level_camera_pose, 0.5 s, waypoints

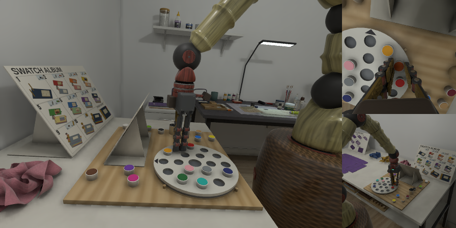R 44 249 503, 0 100 0, -28 0 96, 26. Base. Camera 299, 2 28 96, 100 -8 0
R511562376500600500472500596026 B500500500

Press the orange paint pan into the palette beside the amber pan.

R511562376500600500472500596036
